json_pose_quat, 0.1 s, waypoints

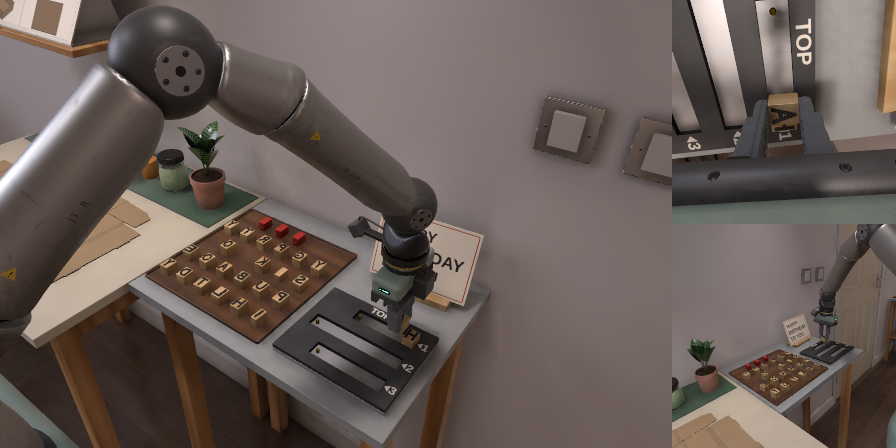R 578 -220 55, 7 0 -100, 100 0 7, 25. Base. Camera 15 -483 645, 68 48 -56, 58 -81 2
{"arm": {"position": [0.578, -0.220, 0.055], "rotation": [0.025, 0.706, 0.708, 0.027], "gripper": 0.025}, "base": [0.000, 0.000, 0.000]}

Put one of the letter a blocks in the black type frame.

{"arm": {"position": [0.577, -0.223, 0.034], "rotation": [0.013, 0.706, 0.708, 0.014], "gripper": 0.000}, "base": [0.000, -0.001, 0.000]}
